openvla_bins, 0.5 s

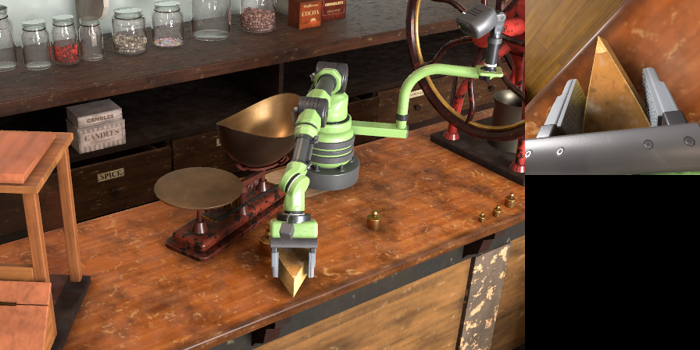R 62 196 1509, -1 100 5, -100 -1 -1, 61. Camera 890, 2 -89 -45

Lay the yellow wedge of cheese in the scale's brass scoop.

131 46 122 138 150 136 157
